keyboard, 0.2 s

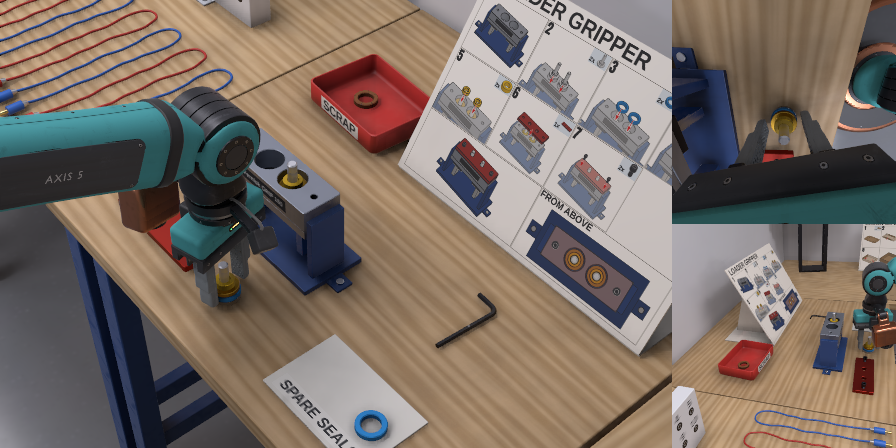R -134 932 858, 0 100 0, -58 0 -81, 46. Camera 956, 0 70 72, 100 0 0

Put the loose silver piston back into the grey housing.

> r12
